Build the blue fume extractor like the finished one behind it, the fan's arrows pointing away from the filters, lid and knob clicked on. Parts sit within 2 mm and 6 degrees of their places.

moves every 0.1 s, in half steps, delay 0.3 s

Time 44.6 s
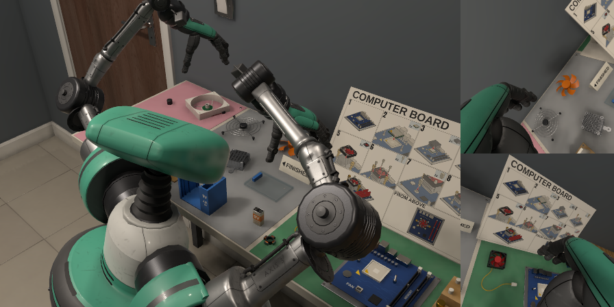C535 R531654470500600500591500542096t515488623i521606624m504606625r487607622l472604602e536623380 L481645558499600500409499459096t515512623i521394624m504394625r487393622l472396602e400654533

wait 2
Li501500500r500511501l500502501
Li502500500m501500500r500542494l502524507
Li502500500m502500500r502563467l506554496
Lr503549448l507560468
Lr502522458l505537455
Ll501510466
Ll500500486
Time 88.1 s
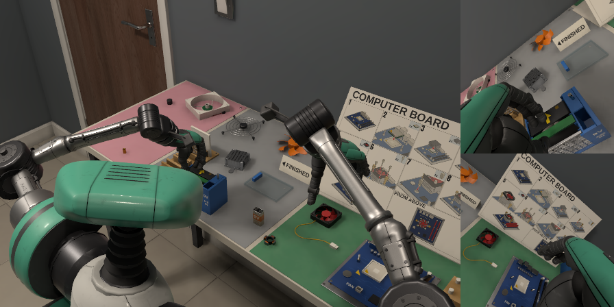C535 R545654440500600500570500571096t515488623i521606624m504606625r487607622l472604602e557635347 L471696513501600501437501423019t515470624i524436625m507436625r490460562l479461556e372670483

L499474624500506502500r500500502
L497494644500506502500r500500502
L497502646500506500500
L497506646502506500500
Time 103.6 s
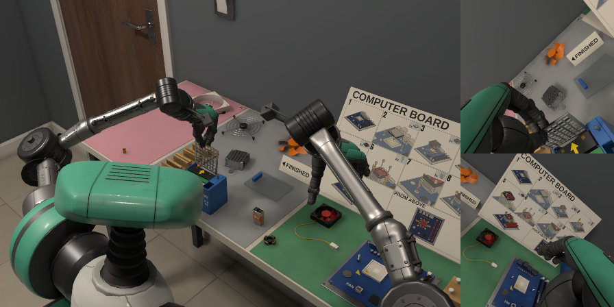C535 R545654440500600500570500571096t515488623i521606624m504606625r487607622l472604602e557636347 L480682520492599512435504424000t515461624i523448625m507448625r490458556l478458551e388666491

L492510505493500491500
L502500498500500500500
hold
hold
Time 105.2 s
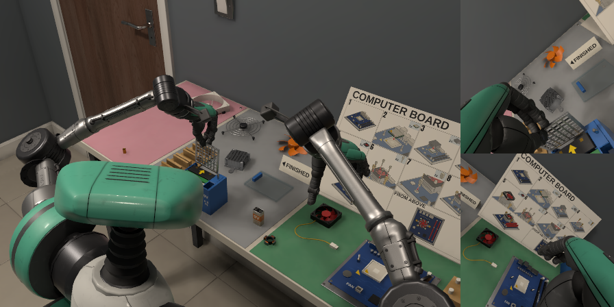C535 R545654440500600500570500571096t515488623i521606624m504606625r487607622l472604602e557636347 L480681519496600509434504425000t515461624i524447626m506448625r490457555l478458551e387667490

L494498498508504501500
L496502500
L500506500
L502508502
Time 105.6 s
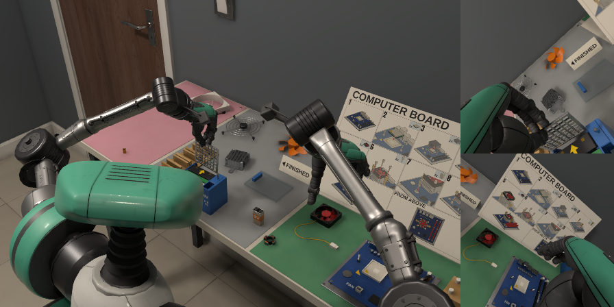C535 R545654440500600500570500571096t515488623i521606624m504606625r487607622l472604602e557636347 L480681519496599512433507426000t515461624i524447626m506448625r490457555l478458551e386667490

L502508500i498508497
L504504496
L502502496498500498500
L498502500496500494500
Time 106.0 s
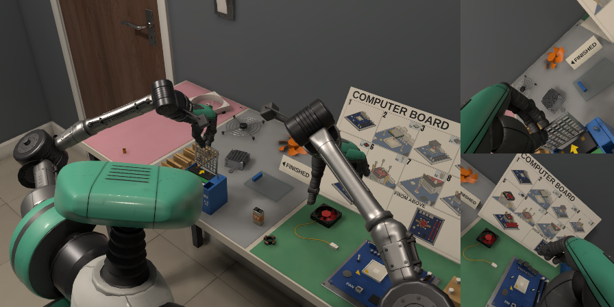C535 R545654440500600500570500571096t515488623i521606624m504606625r487607622l472604602e557636347 L480682520496599513433507426000t515461624i524447626m506448625r490457555l478458551e385667490

L494504504495498492500
L492504505493498491500
L492506505493500491500
L491506507493500491500
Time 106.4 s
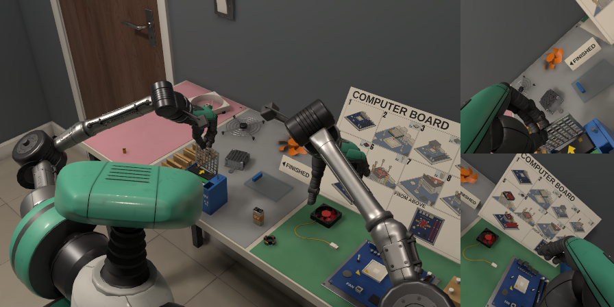C535 R545654440500600500570500571096t515488623i521606624m504606625r487607622l472604602e557636347 L480683519499599512433508426000t515461624i524448626m506448625r490457555l478458551e385667490

L494506504494500494500
L496506504
L498506500
hold
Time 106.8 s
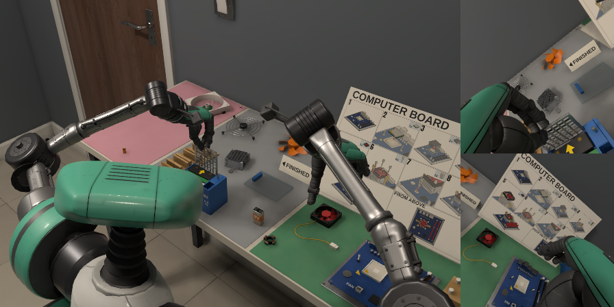C535 R545654440500600500570500571096t515488623i521606624m504606625r487607622l472604602e557636347 L478684520504600506434508425000t515461624i524448626m506448625r490457555l478458551e381668488

hold
Lt501487496
hold
L500510500
L500528500
L498544500
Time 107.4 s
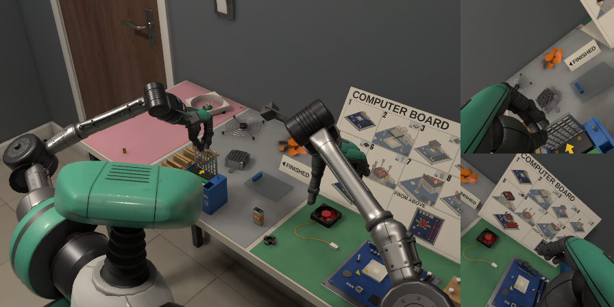C535 R545654440500600500570500571096t515488623i521606624m504606625r487607622l472604602e557636347 L478685521505600506434507425000t515461624i524448626m506448625r490457555l478458551e380668487

L496552500
L498550500
L498544500
L500530500t501493498i499504499m500503499
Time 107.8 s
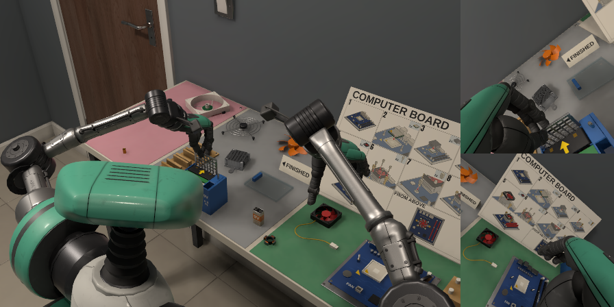C535 R545654440500600500570500571096t515488623i521606624m504606625r487607622l472604602e557636347 L478692521505600506434507425000t515461624i524448626m506448625r490457555l478458551e378669487

L500516500t500501500i500501500m500501500
Li500499500m500499500
Lt500501500i500498500m500498500
Lt500502500i500498500
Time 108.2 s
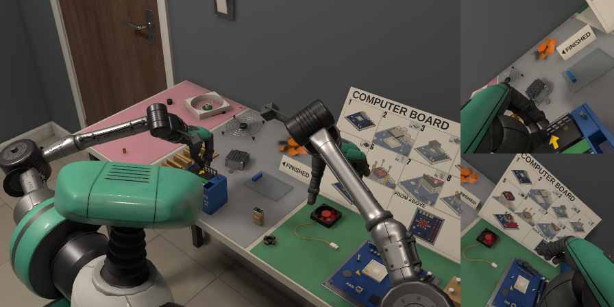C535 R545654440500600500570500571096t515488623i521606624m504606625r487607622l472604602e557636347 L478700521505600506434507425000t515461624i524447626m506447625r490457555l478458551e376671485

Lt500503500i500497500m500497500
Lt500505500i500497500
Lm500497500
Lt500504500
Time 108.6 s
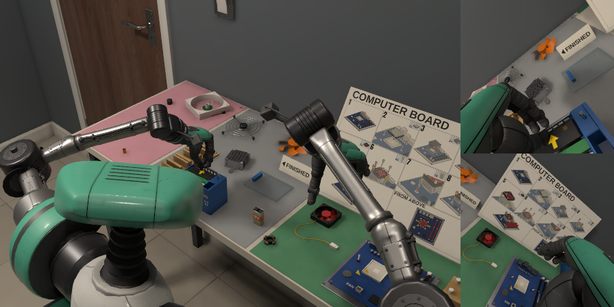C535 R545654440500600500570500571096t515488623i521606624m504606625r487607622l472604602e557636347 L478700521505600506434507425003t515463624i524445626m506445626r490457555l478458551e376671485

L500484498500502500500
L502462496500506500500
L513448487500518500500t500506500i500492499m500493499r500501504l500502504
L528452476500534502500t500510500i500487499m500488499l500501503
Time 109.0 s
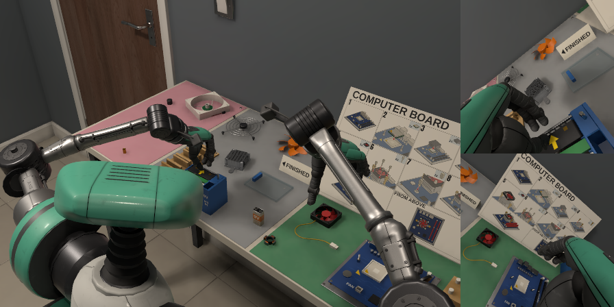C535 R545654440500600500570500571096t515488623i521606624m504606625r487607622l472604602e557636347 L478700521505600506434507425010t515467624i524442626m506442626r490457555l478458551e376671485

L539468467500546502500t501511500i500486499m500487500r500502506l501502505
L545484461500554502500t501507500i500491500r500501503l500500503
L547496459500556502500l500500503e529496514
L547498459500558504500m500498500r500500502l500500502
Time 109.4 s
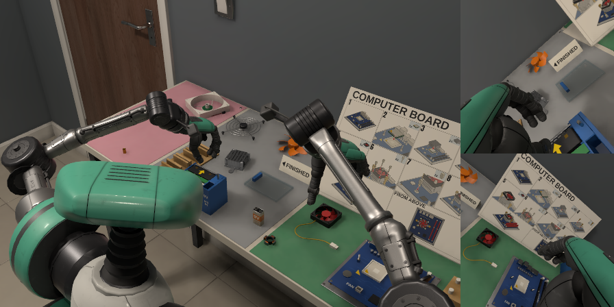C535 R545654440500600500570500571096t515488623i521606624m504606625r487607622l472604602e557636347 L481691517505600505422507437027t514475624i524433625m506433625r490458559l478459554e379670487

L547498459500558504500
L547500457500558502500r500500502l500500501
L547500459500556502500r500500502l500500501
L547500459500556502500r500500502
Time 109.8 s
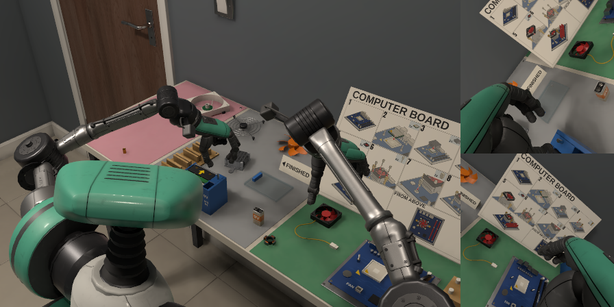C535 R545654440500600500570500571096t515488623i521606624m504606625r487607622l472604602e556635347 L491690509504600503404504473038t515480624i524427625m506427625r490459563l478460558e385669490

L547500459500558504500r500500502
L547502457500558502500l501501501e569500515
L547510459502556502500
L547522459502556502500
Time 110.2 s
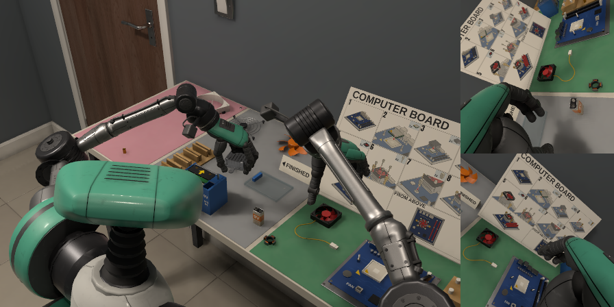C535 R545654440500600500570500571096t515488623i521606624m504606625r487607622l472604602e557635347 L500690500503600501401503513039t515480624i524427625m506426625r490460565l478460559e396671494

L539544467500546502500
L528568476500534502500
L513572487500518502500
L504558494500508500500
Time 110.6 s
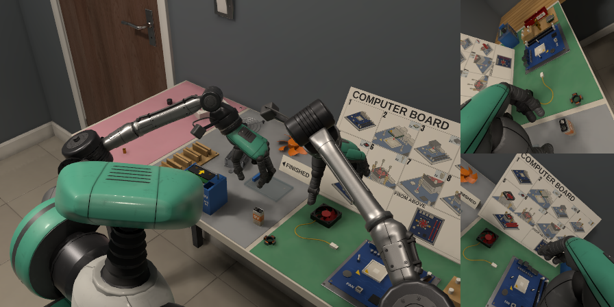C535 R545654440500600500570500571096t515488623i521606624m504606625r487607622l472604602e557636347 L510693491501600501414501551039t515480624i524427625m506426625r490460566l479461560e410672496

L500534498
L500514500
hold
hold
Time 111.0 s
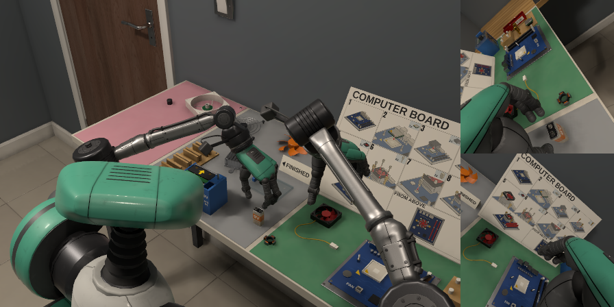C535 R545654440500600500570500571096t515488623i521606624m504606625r487607622l472604602e557636347 L513706489500600500421500561039t515480624i524427625m506426625r490460566l479461560e415677496

hold
L500514494500504500500
L501528490500508500500
L503532492e500506498
L502526496t500498500i500502500m500502500
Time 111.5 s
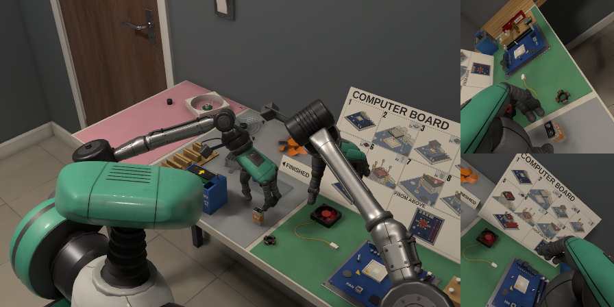C535 R545654440500600500570500571096t515488623i521606624m504606625r487607622l472604602e557636347 L513707489501600500421500561039t515480624i524427625m506426625r490460566l479461560e415678495

L500516498t500496500i500504500m500505500
Lt500496500i500504500
Lt500496500i500504500m500505500
Lt500497500i500504500m500505500
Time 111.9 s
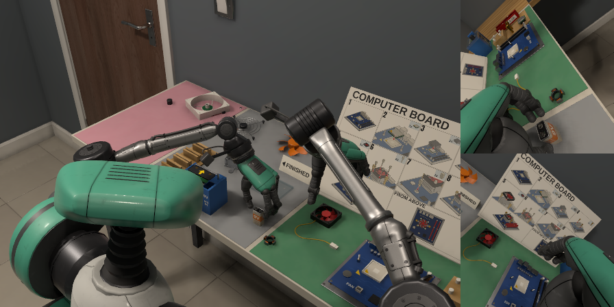C535 R545654440500600500570500571096t515488623i521606624m504606625r487607622l472604602e556635347 L513713487500600500423500564036t515479624i524428625m506428625r490460566l479461560e415680495

L500500500t500497500i500504500m500505500
Lt499497500i500505500m500505500
Lt499496500i500505500m500505500
Lt500501500i500505500m500499500
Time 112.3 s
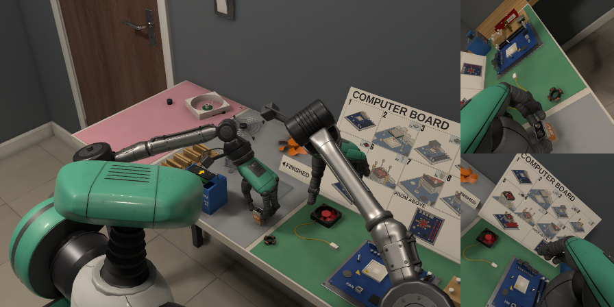C535 R545654440500600500570500571096t515488623i521606624m504606625r487607622l472604602e557635347 L513714487501600500423500564026t516475624i524433625m506434625r490460566l479461560e415680495

Lt500495499i499501499m500502499
Lt501486496i498504498m500506497r500500498l500500498
Lt502482495i498506498m500508497r500500497
Lt502484496l501500497
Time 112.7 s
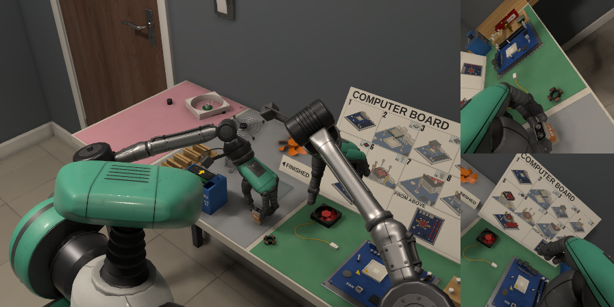C535 R545654440500600500570500571096t515488623i521606624m504606625r487607622l472604602e557635347 L513714487501600500423500564023t515475625i524437626m506436625r490460566l479461560e415680495

L500486500i499508498r500500497
L500462500t501485496m499508497r500500497l501499497
L500432500
L498406498r500500497l500500498
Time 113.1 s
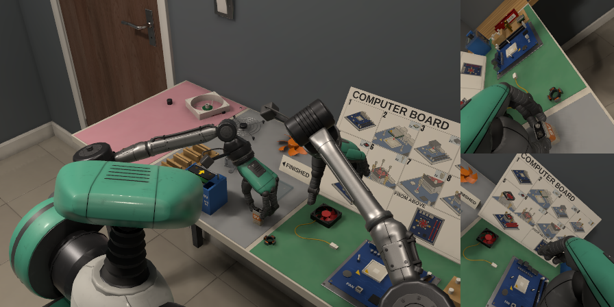C535 R545654440500600500570500571096t515488623i521606624m504606625r487607622l472604602e557635347 L513714487500600500423500564020t515472624i523436625m506437625r490460563l479461557e415680495

L494392500502492502500m500508497l500500498e510454503
L486394505506478504500r499500497l500500498
L477418510508464507500
L469456512509452509500r500499498l500499498
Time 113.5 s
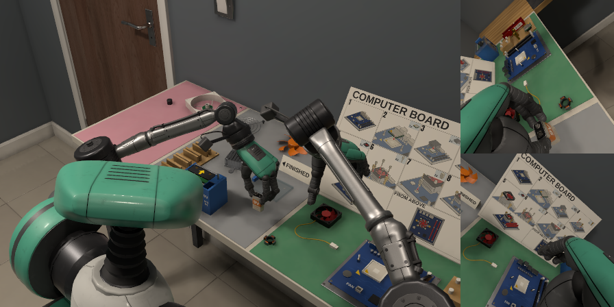C535 R545654440500600500570500571096t515488623i521606624m504606625r487607622l472604602e557635347 L513699487501600500423500564020t515472624i524437625m505437625r491460560l479460554e417676495

L465486513511446511500t501484495i499509497
L465498515513444511500t501481494i499510497m500509496l500499499
L467498516513444511500t501479494i499511497m500511496r499499499
L467498516511444511500t501479493l500499500e474480496
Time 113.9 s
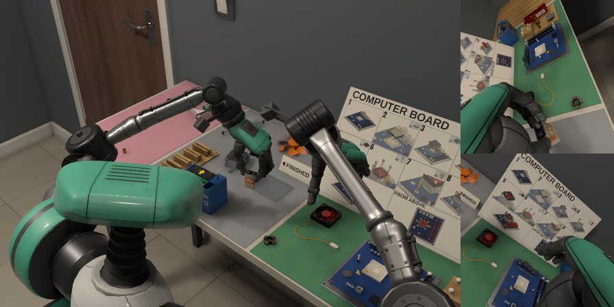C535 R545654440500600500570500571096t515488623i521606624m504606625r487607622l472604602e557635347 L508685490494600506409493540020t515472624i524437625m506437625r490459557l479459552e414668496

L467500516511444511500r499498499e480480497
L467500516513444511500t502479493e486482497
L467500516513444511500
L467498516513444511500
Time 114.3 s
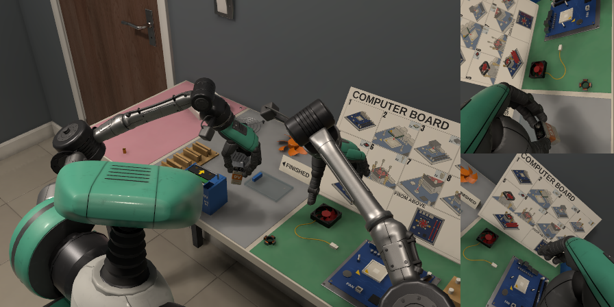C535 R545654440500600500570500571096t515488623i521606624m504606625r487607622l472604602e557635347 L500685494483598510401483500019t515472624i525437625m506437625r490458556l478458551e407665495

L467498516511444511500
L467500516511444511500
L471502516511448509500
L473504514511454509500
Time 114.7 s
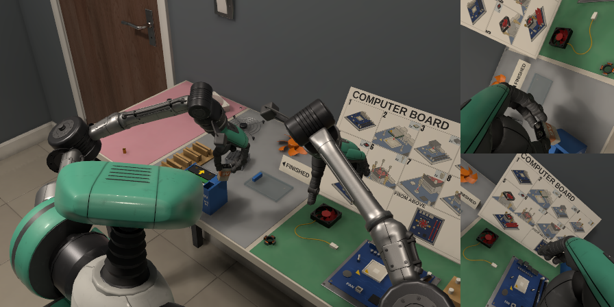C535 R545654440500600500570500571096t515488623i521606624m504606625r487607622l472604602e557636347 L493685497472595510411478460019t515472624i525437625m506437625r490457556l478458551e405661495

L479514511509466509500
L487526507506478506500
L494528504502490502500
hold
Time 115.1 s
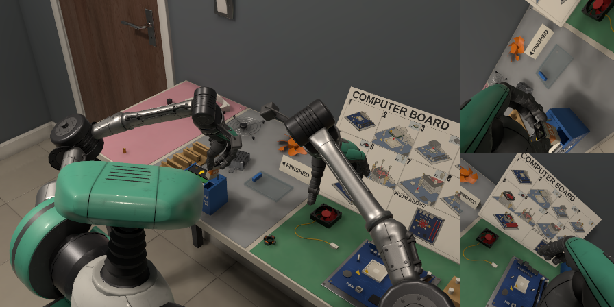C535 R545654440500600500570500571096t515488623i521606624m504606625r487607622l472604602e557636347 L487686500463593506432478430019t515472624i525437625m506437625r490457556l478458551e407660495

L498504500500500500500
hold
hold
hold
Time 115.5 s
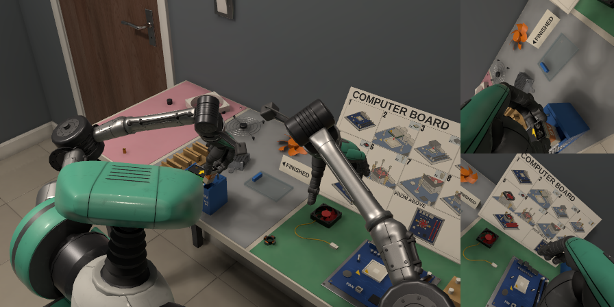C535 R545654440500600500570500571096t515488623i521606624m504606625r487607622l472604602e557636347 L485690501461592505437478425019t515472624i525437625m506437625r490457556l478458551e407661495

hold
L500502500502500500500e502492498
L500504500504498500500
L502506500504498500500t503479493i497511496m499511495
L500508500
L500510500502500500500
